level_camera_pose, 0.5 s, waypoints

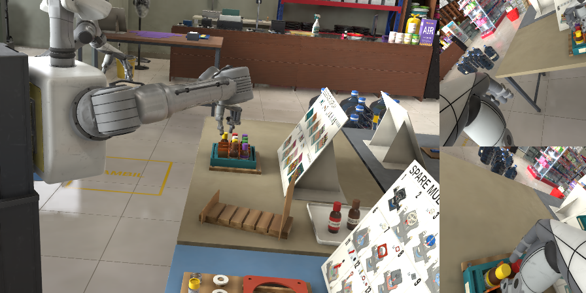R 66 550 1826, 0 100 -1, 73 1 69, 17, tips 15 27 134, 16 74 136, 7 47 79, -11 44 71. L -378 409 1943, 0 100 0, -79 0 -61, 104, tips 9 10 133, 25 -112 135, 7 -113 135, -11 -113 131. Base. Camera 655, 2 32 95, 100 -7 0
R517637707500600499573501569017t500500500i500500500m500500500r500500500 L406602736500600500421500439104t500500500i500500500m500500500r500500500 B500500500

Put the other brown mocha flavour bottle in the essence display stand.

R527622677500600499574501567017m500500501r500500499 L406602735500600500421500439104
